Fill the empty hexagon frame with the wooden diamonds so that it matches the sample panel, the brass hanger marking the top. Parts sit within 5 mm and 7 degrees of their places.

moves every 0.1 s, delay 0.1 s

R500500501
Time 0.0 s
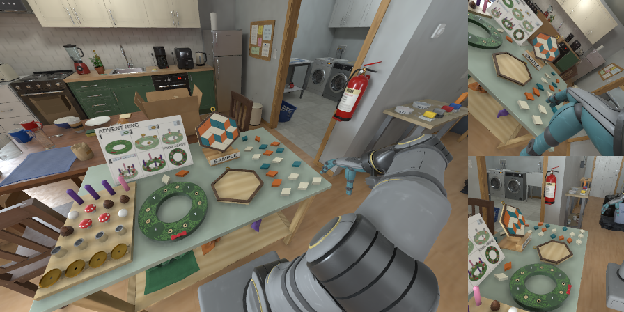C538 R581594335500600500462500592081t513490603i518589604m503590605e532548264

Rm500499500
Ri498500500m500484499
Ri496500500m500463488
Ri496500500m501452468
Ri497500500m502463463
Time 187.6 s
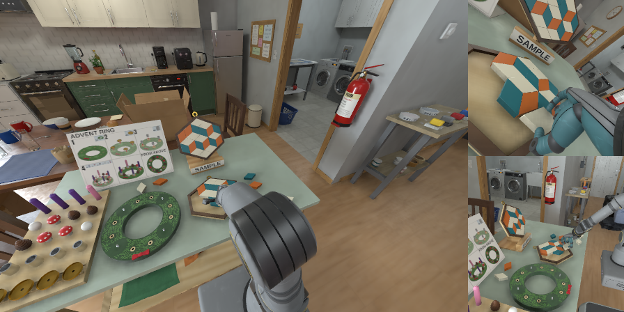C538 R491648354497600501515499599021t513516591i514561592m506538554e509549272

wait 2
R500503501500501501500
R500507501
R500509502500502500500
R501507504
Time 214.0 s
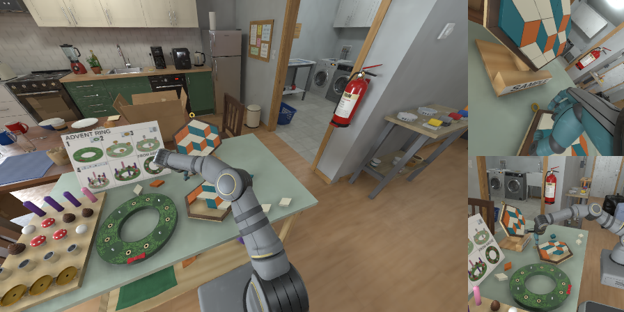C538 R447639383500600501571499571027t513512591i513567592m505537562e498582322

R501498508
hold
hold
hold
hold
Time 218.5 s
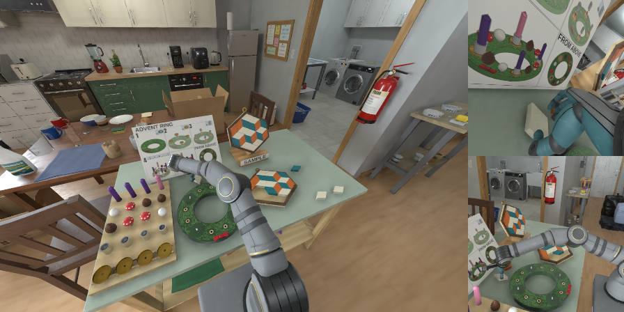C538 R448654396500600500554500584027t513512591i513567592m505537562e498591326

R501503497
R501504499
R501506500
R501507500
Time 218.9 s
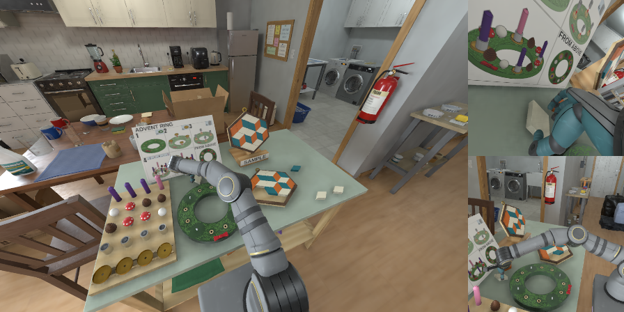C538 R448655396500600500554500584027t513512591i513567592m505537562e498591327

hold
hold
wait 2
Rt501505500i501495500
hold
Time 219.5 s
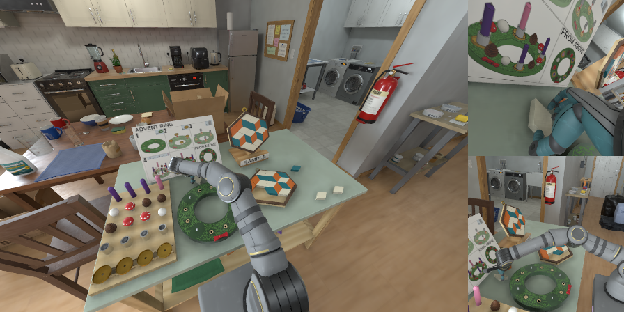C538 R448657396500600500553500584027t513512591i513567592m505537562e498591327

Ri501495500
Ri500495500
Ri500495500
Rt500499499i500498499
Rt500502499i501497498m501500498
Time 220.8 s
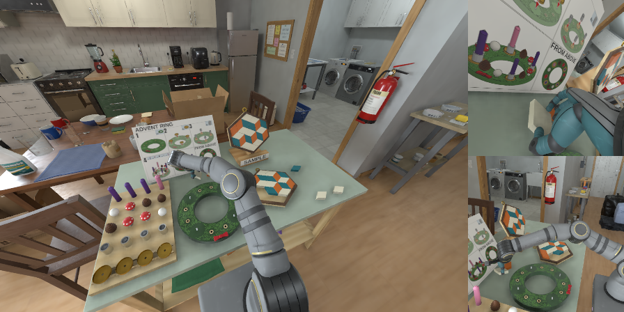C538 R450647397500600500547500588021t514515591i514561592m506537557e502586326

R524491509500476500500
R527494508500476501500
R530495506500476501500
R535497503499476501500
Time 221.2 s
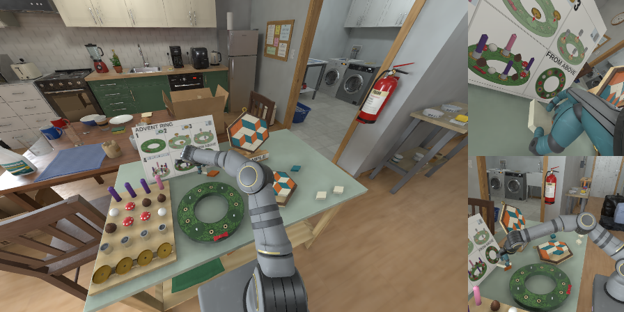C538 R456643399500600500525500597021t514516591i514561592m506537555e515579326

R541499499499475501500
R546500494499475501500e553488486
R551502490500476501500e556490482
R555502485500476501500e558493478
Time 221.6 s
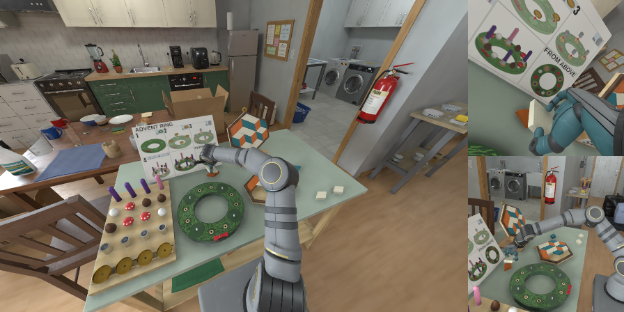C538 R470642400499600499492501600021t514516591i514561592m506537555e530574322

R557501479500476501500e559497473
R559500475499476501500e562503469
R559500471499476501500e563512466
R560500470499476501500e564522464
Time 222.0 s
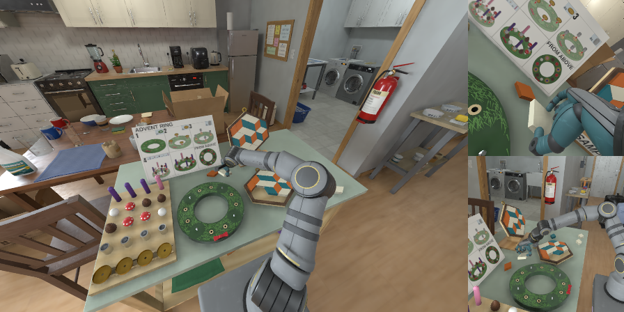C538 R489643394499600499465500594021t514516591i514561592m506537555e550572314

R560500468500476501500e563532461
R560501469500476501500
R558503470500477501500
R553506475499479501500
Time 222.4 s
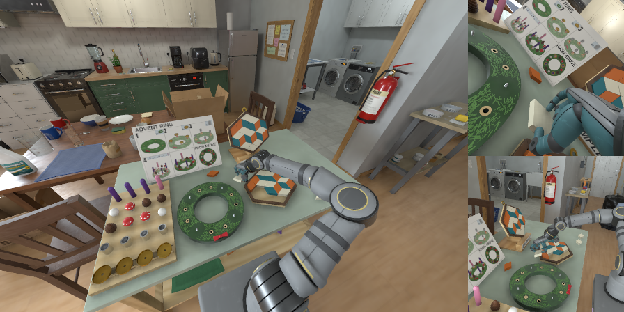C538 R506643385498600499443500582021t514516591i514561592m506537555e571581301

R546508480499481500500
R534511486499486500500
R521514492499491500500
R510513497
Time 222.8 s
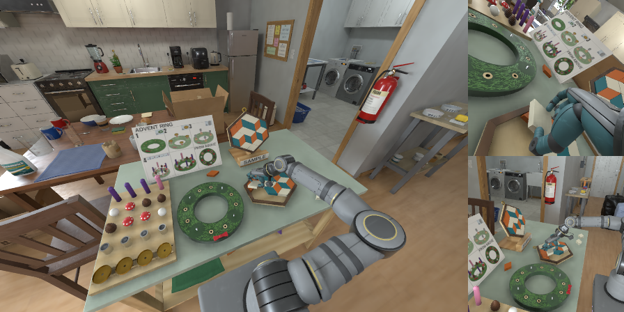C538 R525645376497600499424499565021t514516591i514561592m506537555e581593291

hold
R501504500
hold
hold
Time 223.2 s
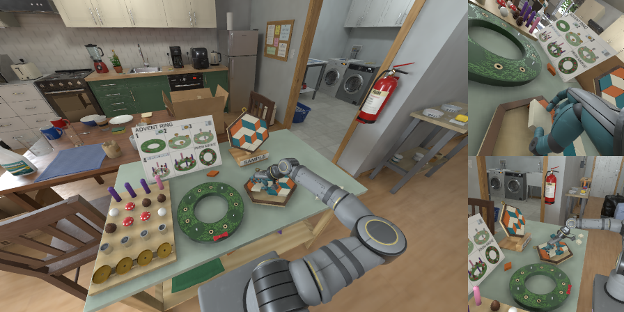C538 R527648375497600498422499562021t514516591i514561592m506537555e583596290

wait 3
R499504500
R499508500499501500500
R499512500
R499513501e501506502
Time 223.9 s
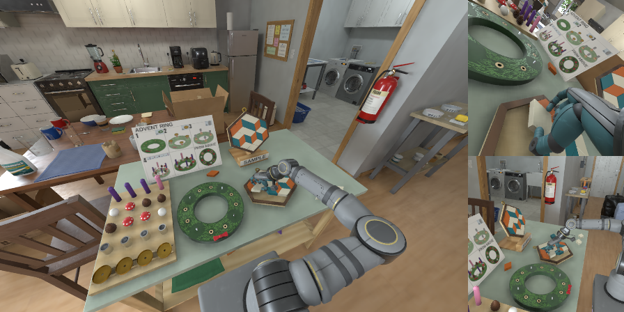C538 R527650375497600498422499563021t514516591i514561592m506537555e583596291

R499510503e501507503
R500505504
R500502505
hold
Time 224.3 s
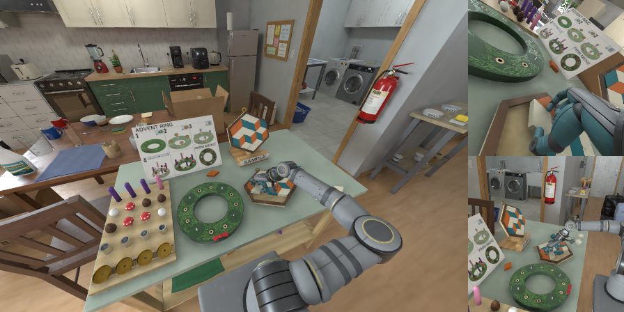C538 R527653375497600497422500563021t514516591i514561592m506537555e583598292

R500500502
hold
hold
R500500501t500502499i500497499
Rt499500500i500499500
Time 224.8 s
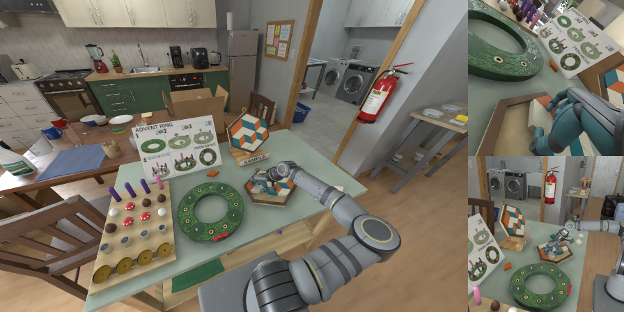C538 R527653376497600497422500563021t514516591i514561592m506537555e583598292

Rt500499500i500501500
Rt500498500i500502500
R500499500t500497500i500503500
R499497500t499497500i499505500m500500503
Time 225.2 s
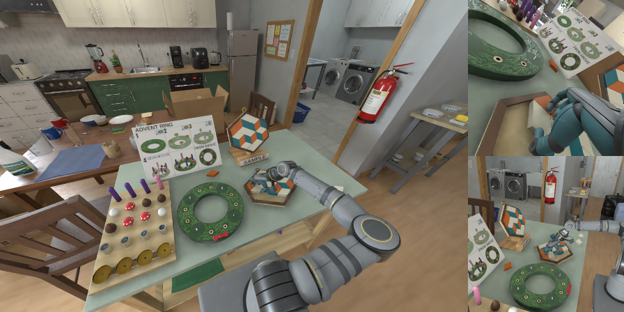C538 R527653376497600497422500563023t514514591i514562592m506537555e583598292

R497489501500501500500i499504499m500500505
R492482504500504500500m500500505
R480482510500510499500m500500504
R468489517500516499500m500500503
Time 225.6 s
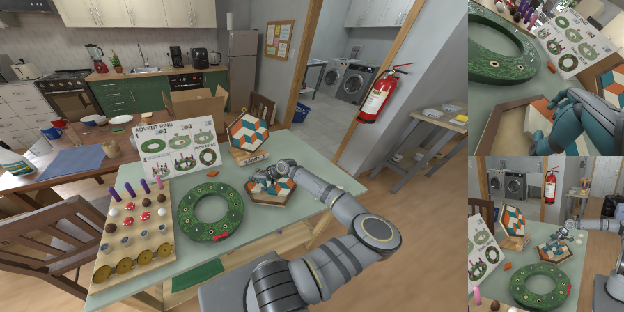C538 R526650377497600497424500565027t513512591i513567591m506536560e582596292

R458496522500521499500
R453499524500523499500e464461529
R452500524501524499500e456460530
R452500524501524499500
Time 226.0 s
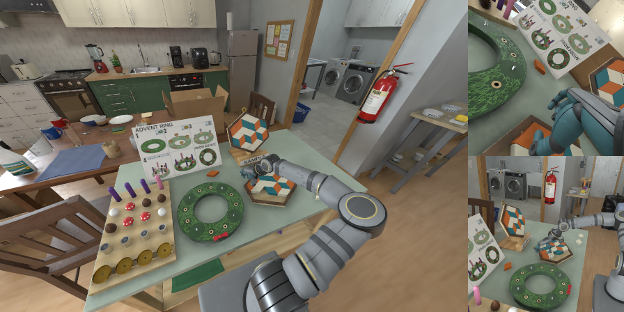C538 R515648383498600497438501579027t513512591i513567591m506536562e574585300

R453499524501524499500
R453499524501524500500
R452498525501524500500
R452498525501524500500e447494528
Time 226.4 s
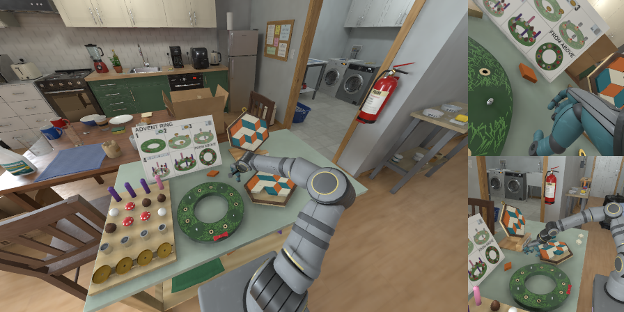C538 R497648392499600498465501594027t513512591i513567591m506536562e556573310

R452498525501524499500e449504529
R453499524501524499500
R455500523501523499500
R458502522501522499500
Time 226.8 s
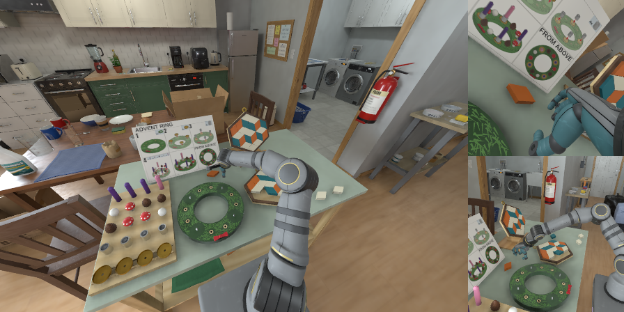C538 R483647399499600499489501599027t513512591i513567591m506536562e539573320

R465508518501519500500
R473514514501514500500
R484518508501509500500
R492517504
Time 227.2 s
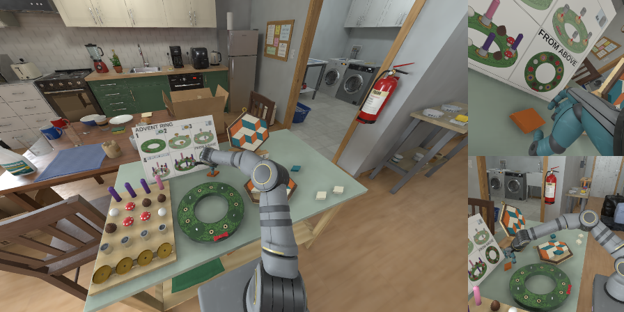C538 R469650406500600500513500599027t513512591i513567591m506536562e524580326

R498511501
R500506500
hold
hold
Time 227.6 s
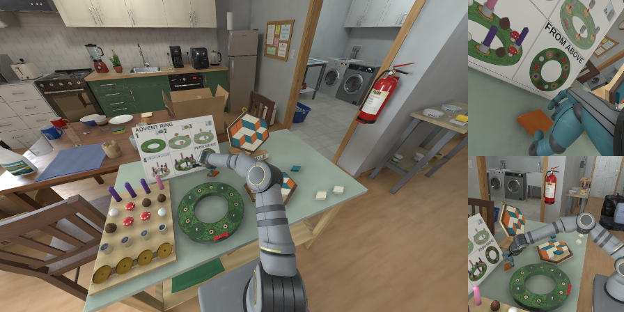C538 R468654407500600501516500599027t513512591i513567591m506536562e520583328

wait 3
R500502500
R500506500499500500500
R500508500
R500508500
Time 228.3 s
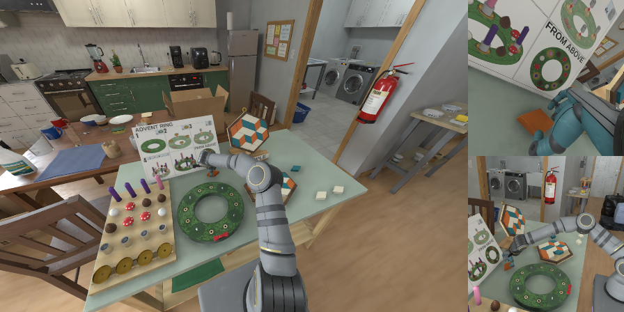C538 R468655407500600500516500599027t513512591i513567591m506536562e520583328

R500506500
hold
hold
hold
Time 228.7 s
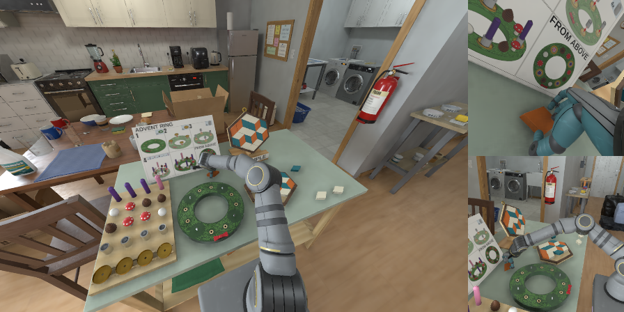C538 R468657407500600500516500599027t513512591i513567591m506536562e520584329

R501499500t501503499i500497500
Rt501505499i500495500
Ri501495500
Ri501495500
Rt500502500i500495500
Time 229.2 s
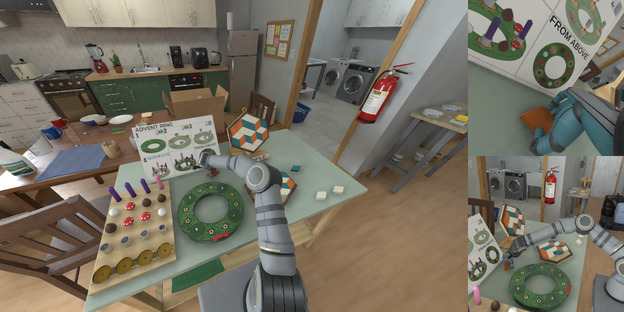C538 R468657407500600500516500599021t514516590i514562591m506536562e520584329

Rt500498500i500499500
Rt500501500i500497499m500500499
R500500500t500502499m500500497
R500498500t500504499i500496499
R500489500t500504499i501495499m500500497e503498499
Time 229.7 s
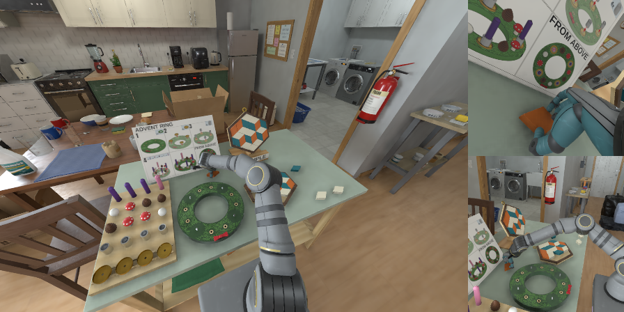C538 R468657407500600500516500599021t514515591i514561591m506537560e520584329

R502477499500498500500m500500497e507492496
R513468493500494500500e521481489
R527467485500488500500m500500497
R541476477500482501500
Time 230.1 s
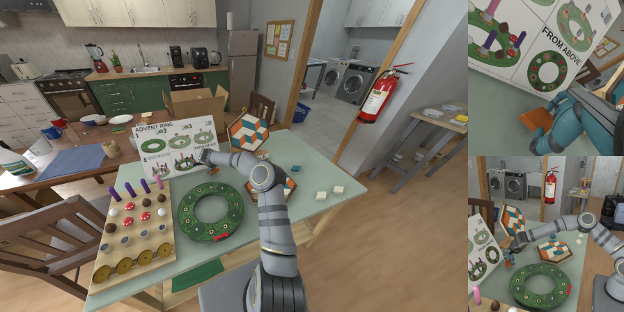C538 R470650405500600500512500599021t514516591i514561592m506537557e522581327

R549487472499478501500
R554496470499476501500m500501498
R555499469499475501500e556484464
R555500469499475501500e558494464
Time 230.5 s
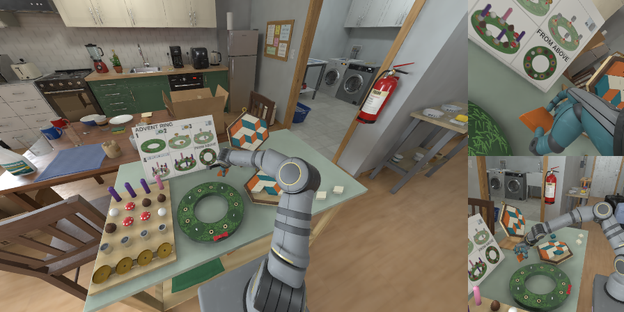C538 R483645398499600500491500600021t514516591i514561592m506537555e538571318

R555501469499475501500e561505464
R555501469499475501500e563517463
R555500470500475501500e564528462
R555499470500475501500e563539460
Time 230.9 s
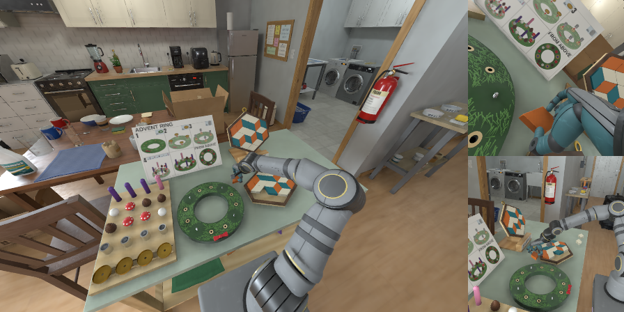C538 R502646387499600499463501593021t514516591i514561592m506538554e558570306

R555499470500475501500
R553499470500475501500
R551499472500476502500
R544500475500479502500
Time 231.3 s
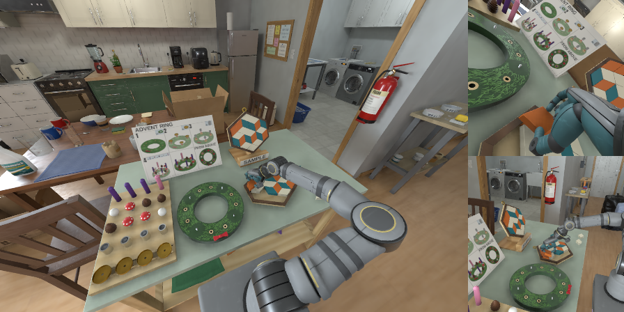C538 R522646376499600499435500576021t514516591i514561592m506538554e577584292

R537502480499483501500
R525506486499488500500
R515510492499493500500
R506509496
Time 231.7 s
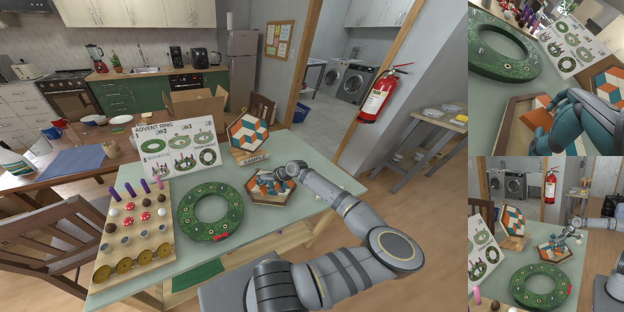C538 R533646369497600498422499562021t514516591i514561592m506538554e584595283

hold
hold
R500500501
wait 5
R500505500
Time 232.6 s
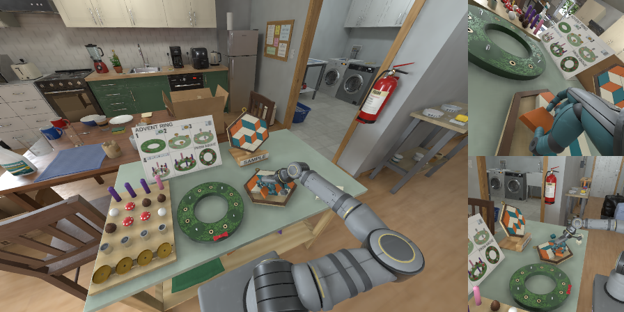C538 R535648369497600498421499561021t514516591i514561592m506538554e585596282

R499509501499501500500
R499513501e501507503
R499513502
R500509503
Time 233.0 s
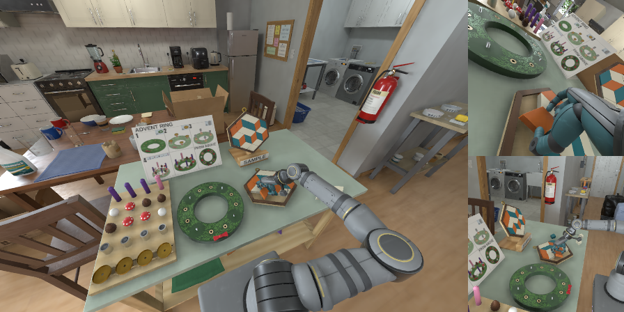C538 R535651369497600497421500562021t514516591i514561592m506538554e585597283

R500505504
R501502504
R500501504
hold
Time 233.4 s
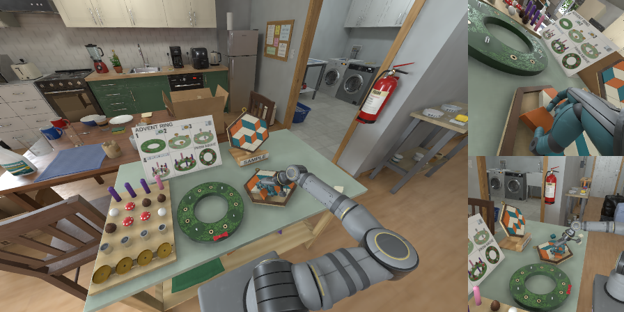C538 R535653369497600497422500562021t514516591i514561592m506538554e585599284

hold
hold
hold
Rt500502499i500497499
R500500500t501500500i500499500
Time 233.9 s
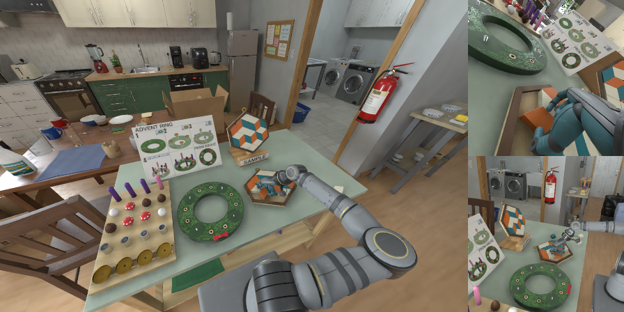C538 R535653370497600497422500562021t514516591i514561592m506538554e585599285

Rt500499500i500501500
Rt499498500i500502500
R500499500t499497500i500503500
R500497501t499496500i500504500
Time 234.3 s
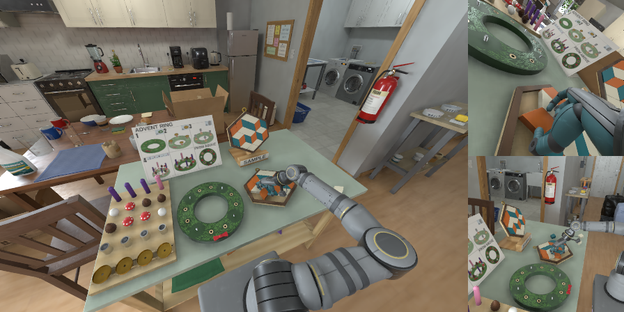C538 R535653370497600497422500562023t514514591i514563592m506538554e585599284

R503489501500501500500i500504500m500500501
R509482501500503500500t500499500i499503500m500499504
R527483502500508500500m500500505
R545488504500514499500m500500505
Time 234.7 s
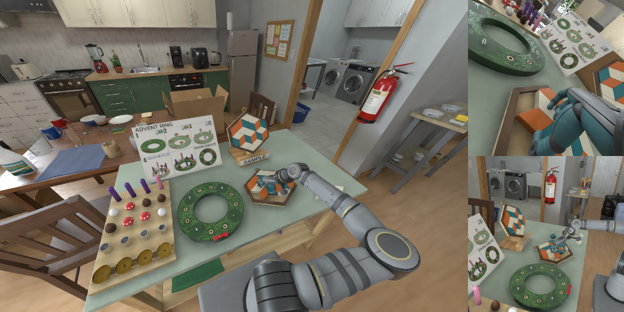C538 R537650370497600497423500563028t513511591i513567592m506537556e585598284

R560495506500518499500m500500505e503499480
R566498506500520499500e503501482
R568500506500520499500e503504484
R569500506500520499500
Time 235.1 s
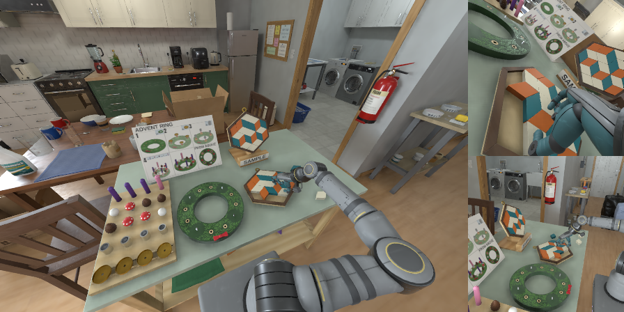C538 R556648372497600498437500578028t513512591i513567592m506537562e586597278

R569500506500520498500
R569500506500521498500
R568500506500521498500
R568500506500521499500e500502503
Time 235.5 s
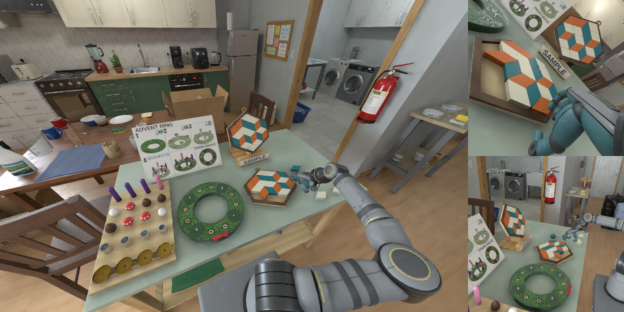C538 R579648374498600498457501590028t513512591i513567592m506537562e586597275

R568500506500520499500e501507508
R568500506500520499500
R568500506501520498500
R567500506501520498500
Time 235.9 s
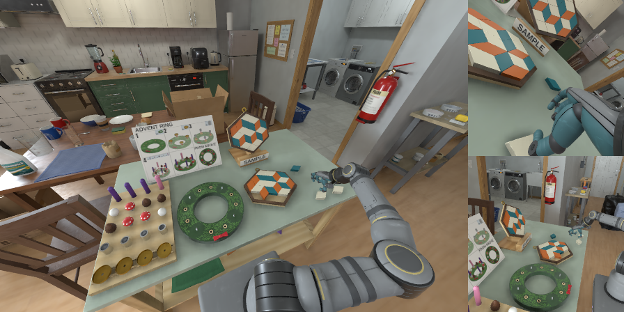C538 R602648376498600499480501598028t513512591i513567592m506537562e586598277

R565500506501520498500
R560501506500519499500
R549507505500515499500
R537513504500511499500
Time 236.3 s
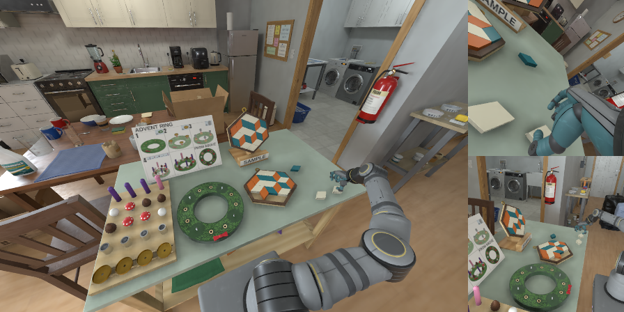C538 R624648378499600500502500600028t513512591i513567592m506537562e585600284

R522517503500507499500
R510516502
R502512501
hold
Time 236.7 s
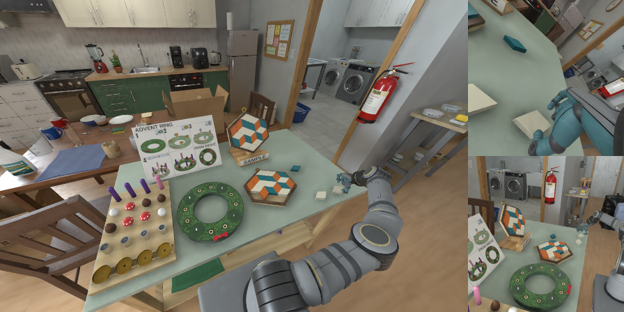C538 R632653378499600500510501599028t513512591i513567592m506537562e584604290

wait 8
R499499501
hold
hold
R498503499
R497506498501499499500
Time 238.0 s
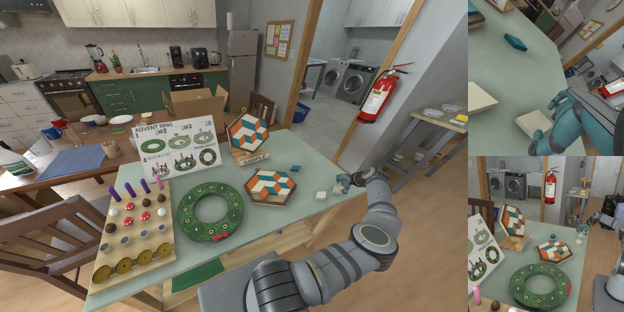C538 R632654378499600500510500599028t513512591i513567592m506537562e584605290

R497509498e504507493
R499508499
hold
hold
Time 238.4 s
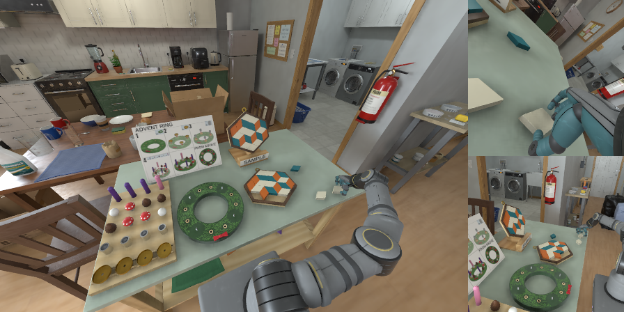C538 R631656378500600500509500600028t513512591i513567592m506537562e585606288

R499500500
hold
hold
Rt500503500i500497500
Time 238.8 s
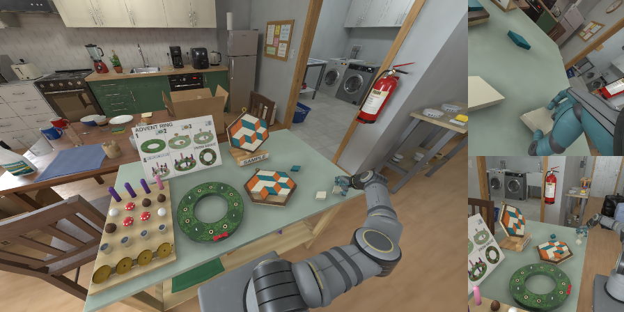C538 R631657378500600501509499600028t513512591i513567592m506537562e585607288

Rt501505500i501495500
Ri501495500
Ri501494500
Rt500502500i501494500
Rt499497499i500499499
